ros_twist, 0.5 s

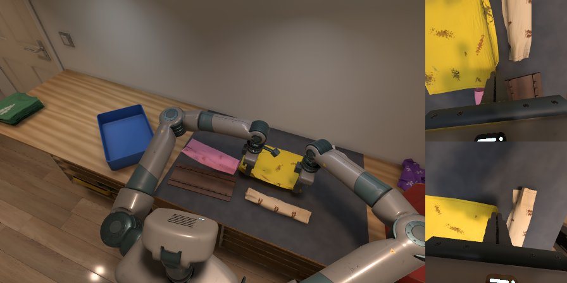R 593 -217 965, 0 0 -100, -99 -10 0, 3. L 570 -1 965, 0 0 -100, -99 -10 0, 2. Base. Camera -41 -122 1820, 60 30 -74, 49 -87 3

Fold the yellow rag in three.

right_twist: {linear: {x: 0.001, y: -0.001, z: 0.014}, angular: {x: 0.00, y: 0.00, z: 0.00}}
right_gripper: {position: 0.005}
left_twist: {linear: {x: 0.002, y: 0.000, z: 0.015}, angular: {x: 0.00, y: 0.00, z: 0.00}}
left_gripper: {position: 0.000}
cmd_vel: {linear: {x: -0.001, y: 0.000}, angular: {z: -0.001}}
